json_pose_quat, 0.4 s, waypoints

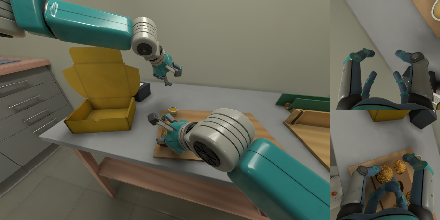R 399 85 42, 52 49 -70, 69 -73 0, 30, tips 0 -20 124, 56 0 123, 0 23 127, 17 0 79. L 634 150 161, 72 -15 -68, -69 -24 -68, 64, tips 0 39 123, 38 0 123, 0 -38 123, -38 0 123. Base. Head 17 35. Camera 160 26 321, 78 24 -58, 30 -96 0
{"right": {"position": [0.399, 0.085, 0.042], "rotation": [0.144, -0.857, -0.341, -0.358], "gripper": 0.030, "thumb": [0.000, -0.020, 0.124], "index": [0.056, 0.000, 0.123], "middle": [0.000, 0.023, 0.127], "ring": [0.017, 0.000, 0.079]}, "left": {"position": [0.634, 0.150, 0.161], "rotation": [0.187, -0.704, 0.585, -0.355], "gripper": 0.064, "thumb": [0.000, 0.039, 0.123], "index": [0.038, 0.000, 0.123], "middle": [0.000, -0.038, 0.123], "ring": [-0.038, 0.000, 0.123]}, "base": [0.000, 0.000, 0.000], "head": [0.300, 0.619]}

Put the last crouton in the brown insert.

{"right": {"position": [0.399, 0.085, 0.043], "rotation": [0.144, -0.858, -0.338, -0.359], "gripper": 0.043, "thumb": [0.000, -0.028, 0.121], "middle": [0.000, 0.029, 0.127]}, "left": {"position": [0.633, 0.150, 0.160], "rotation": [0.187, -0.704, 0.586, -0.354], "index": [0.039, 0.000, 0.123], "middle": [0.000, -0.039, 0.123], "ring": [-0.039, 0.000, 0.123]}, "base": [-0.001, 0.000, 0.000]}
